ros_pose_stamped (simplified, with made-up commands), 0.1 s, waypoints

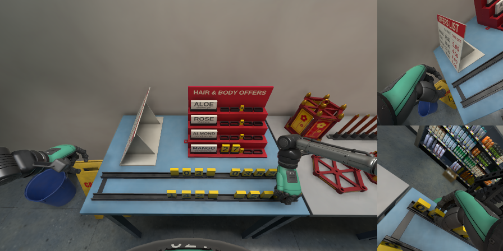R 307 -362 55, 1 0 -100, -100 1 -1, 10, tips 15 34 124, 24 59 125, 6 59 126, -10 40 66, -21 39 60. L 346 378 186, 0 0 -100, -100 0 0, 5, tips 15 -39 124, 21 -82 125, 6 -37 72, -10 -40 66, -22 -39 60. Base. Head 0 46. Camera 82 0 669, 70 0 -72, 0 -100 0
right_pose: {position: {x: 0.3069, y: -0.3620, z: 0.0549}, orientation: {x: -0.703, y: 0.711, z: -0.003, w: 0.004}}
right_gripper: {position: 0.0100}
right_thumb: {thumb_x: 0.0152, thumb_y: 0.0340, thumb_z: 0.1245}
right_index: {index_x: 0.0241, index_y: 0.0594, index_z: 0.1252}
right_middle: {middle_x: 0.0061, middle_y: 0.0587, middle_z: 0.1255}
right_ring: {ring_x: -0.0099, ring_y: 0.0400, ring_z: 0.0659}
right_little: {little_x: -0.0210, little_y: 0.0392, little_z: 0.0597}
left_pose: {position: {x: 0.3459, y: 0.3778, z: 0.1862}, orientation: {x: 0.705, y: -0.709, z: -0.002, w: 0.001}}
left_gripper: {position: 0.0055}
left_thumb: {thumb_x: 0.0149, thumb_y: -0.0386, thumb_z: 0.1243}
left_index: {index_x: 0.0209, index_y: -0.0815, index_z: 0.1255}
left_middle: {middle_x: 0.0056, middle_y: -0.0365, middle_z: 0.0723}
left_ring: {ring_x: -0.0098, ring_y: -0.0403, ring_z: 0.0661}
left_little: {little_x: -0.0216, little_y: -0.0390, little_z: 0.0598}
base: {forward: 0.0000, left: 0.0000, turn_left: 0.000}
head: {pan: 0.000, tilt: 0.799}

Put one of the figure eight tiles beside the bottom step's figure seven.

right_pose: {position: {x: 0.3070, y: -0.3620, z: 0.0576}, orientation: {x: -0.703, y: 0.711, z: 0.000, w: 0.002}}
right_gripper: {position: 0.0000}
right_thumb: {thumb_x: 0.0172, thumb_y: 0.0533, thumb_z: 0.1174}
right_index: {index_x: 0.0223, index_y: 0.0520, index_z: 0.1222}
right_middle: {middle_x: 0.0057, middle_y: 0.0501, middle_z: 0.1212}
right_ring: {ring_x: -0.0099, ring_y: 0.0405, ring_z: 0.0634}
right_little: {little_x: -0.0210, little_y: 0.0392, little_z: 0.0577}
left_pose: {position: {x: 0.3460, y: 0.3768, z: 0.1861}, orientation: {x: 0.705, y: -0.709, z: 0.000, w: -0.004}}
left_gripper: {position: 0.0047}
left_thumb: {thumb_x: 0.0148, thumb_y: -0.0393, thumb_z: 0.1236}
left_index: {index_x: 0.0212, index_y: -0.0820, index_z: 0.1256}
left_middle: {middle_x: 0.0056, middle_y: -0.0366, middle_z: 0.0723}
left_ring: {ring_x: -0.0099, ring_y: -0.0409, ring_z: 0.0653}
left_little: {little_x: -0.0214, little_y: -0.0390, little_z: 0.0599}
base: {forward: 0.0003, left: 0.0008, turn_left: 0.001}
head: {pan: 0.004, tilt: 0.795}
